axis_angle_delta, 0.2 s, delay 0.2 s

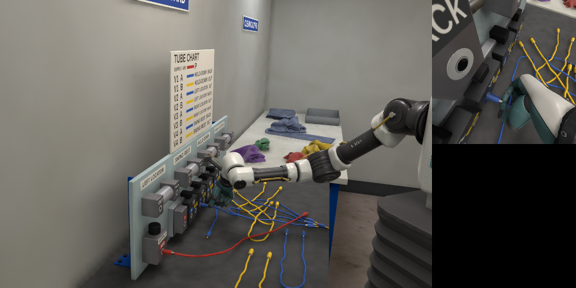R 397 -652 890, 51 0 -86, -58 -74 -34, 0, tips 17 36 107, 19 50 108, 7 45 62, -10 43 56, -22 42 51. Base. Camera 940 565 1510, -40 -88 -26, -91 41 3

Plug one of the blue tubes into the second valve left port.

position: 1.0 -0.7 0.5; rotation: -0.62 -0.79 -0.02 0.4; thumb: 0.4 2.5 -1.8; index: 0.6 -2.3 -2.0; middle: 0.0 0.0 0.0; ring: 0.0 0.0 0.0; little: 0.0 0.0 0.0
base: 0.0 0.0 0.0
